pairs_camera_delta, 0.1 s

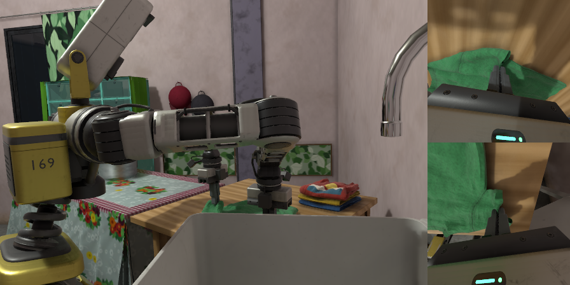R 154 239 950, 5 98 17, 87 5 -48, 3. L 7 203 1218, 9 99 9, 64 -13 76, 2. Base. Camera 400, -5 -99 -12

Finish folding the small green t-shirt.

R: position x=+0 y=-1 z=+0 grip=-3 | L: position x=+0 y=-3 z=+0 rotation rx=-0.1 ry=+0.0 rz=+0.1 grip=-2 | base forward=+0 left=+0 turn_left=+0.0
